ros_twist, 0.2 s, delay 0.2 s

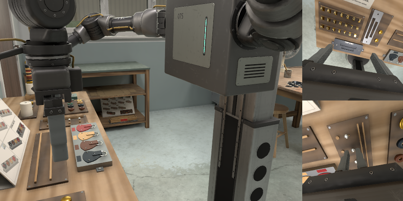R 519 -536 41, 0 0 -100, -5 -100 0, 19. L 535 249 273, 0 0 -100, 0 -100 0, 110. Base. Camera 539 655 450, -38 -88 -29, -92 39 1

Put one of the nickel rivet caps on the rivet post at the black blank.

right_twist: {linear: {x: 0.002, y: 0.001, z: -0.029}, angular: {x: 0.00, y: 0.00, z: 0.00}}
right_gripper: {position: 0.019}
left_twist: {linear: {x: 0.000, y: 0.000, z: 0.000}, angular: {x: 0.00, y: 0.00, z: 0.00}}
left_gripper: {position: 0.110}
cmd_vel: {linear: {x: 0.000, y: 0.000}, angular: {z: 0.00}}
